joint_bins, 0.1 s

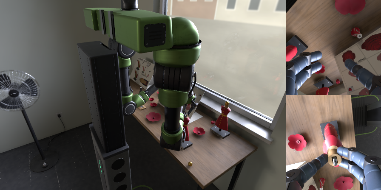R joints -43 7 112 -26 -92 -140, 430 53 1056, -6 1 -100, -100 6 6, 14, tips 0 -16 144, 12 15 146, -12 15 146. L joints 5 -7 122 -21 -80 -134, 475 279 1032, 13 -12 -98, 64 77 0, 41, tips 0 30 146, 12 -29 146, -12 -28 147. Torso joints 777. Base. Camera -261 -643 1737, 41 77 -49, 88 -48 -2

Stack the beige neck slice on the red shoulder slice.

128 128 128 128 128 128 0 128 124 129 128 132 130 128 130 129 128 128 128 128 128 128 84 128 128 128 128 128 128 128 128 128 128 128 128 128
